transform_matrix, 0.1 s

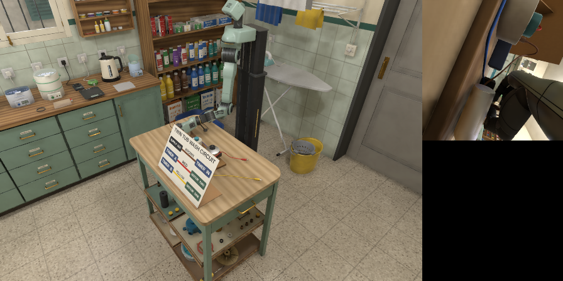R 632 185 65, 65 -71 -28, 75 66 4, 5, tips 23 39 129, 24 74 130, 8 52 89, -13 48 79. Base. Camera 1125 1675 1077, -38 -72 -58, -88 47 -1
matrix: -0.155 0.746 0.648 0.632 0.236 0.664 -0.709 0.185 -0.959 0.043 -0.279 0.065; gripper: 0.005; thumb: 0.023 0.039 0.129; index: 0.024 0.074 0.130; middle: 0.008 0.052 0.089; ring: -0.013 0.048 0.079
base: 0.000 0.000 0.000

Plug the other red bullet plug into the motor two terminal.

matrix: -0.155 0.746 0.648 0.630 0.236 0.664 -0.709 0.187 -0.959 0.043 -0.279 0.066; ring: -0.013 0.049 0.079
